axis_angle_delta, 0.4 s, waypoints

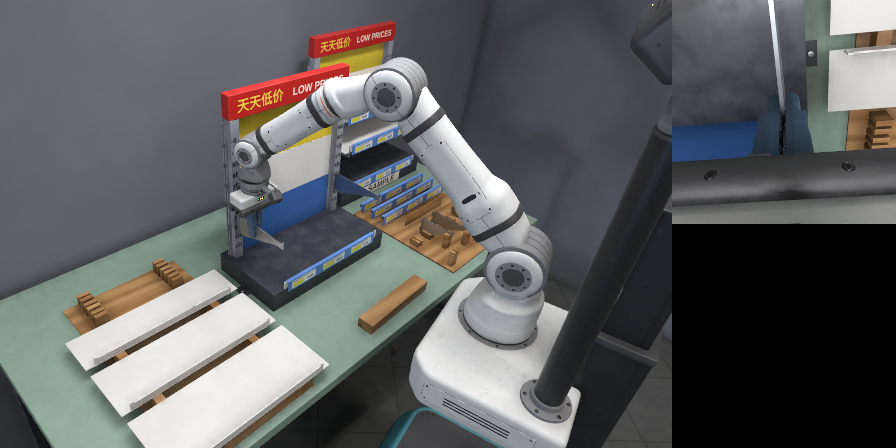R 659 64 173, 0 -1 -100, 21 98 -1, 2. Base. Camera -20 883 937, 40 -72 -57, -84 -53 8

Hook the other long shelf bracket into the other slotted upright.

position: 0.2 -0.5 -0.1; rotation: -0.32 -0.90 -0.29 0.4; gripper: 0.0
base: 0.0 0.0 0.0
